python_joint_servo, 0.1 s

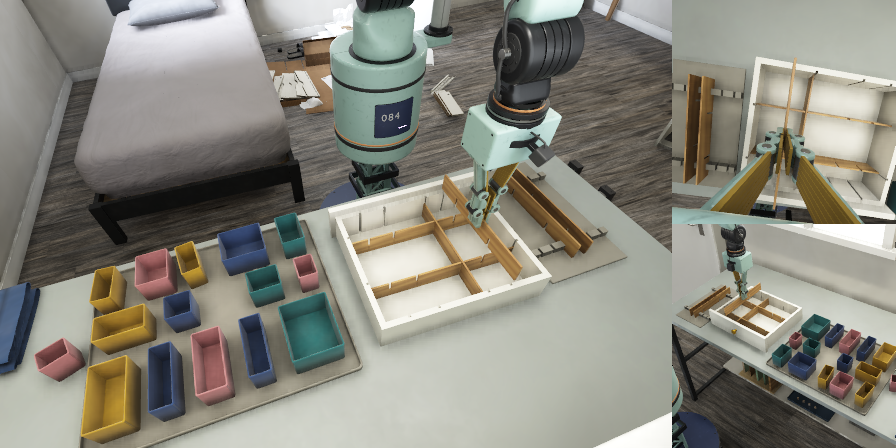R joints 4 36 126 -1 19 -3, 635 -41 130, 0 0 -100, 0 -100 0, 3. Torso joints 150. Camera 1055 -462 713, -64 18 -75, 32 95 -5
arm.servo_j([0.066, 0.622, 2.197, -0.011, 0.324, -0.052])
arm.gripper.move(0.003)
torso.move(0.150)

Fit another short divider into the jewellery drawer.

arm.servo_j([0.066, 0.630, 2.196, -0.011, 0.316, -0.025])
arm.gripper.move(0.000)
